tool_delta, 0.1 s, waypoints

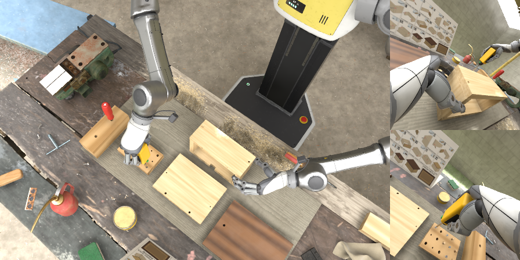R -157 1058 374, 1 100 -2, -54 -1 -84, 35, tips 14 25 134, 26 76 136, 7 77 135, -11 46 61. L 192 1144 349, -73 33 60, 63 0 77, 83, tips 10 1 134, 26 -98 136, 7 -99 136, -11 -99 131. Base. Camera 2055, 2 92 40, 100 -2 0

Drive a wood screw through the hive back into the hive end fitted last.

R500499503500500500486t502543482i497475492m499478491r500500500 L500500500500500499485t500451494i497526498m499516498r500509500 B500501500
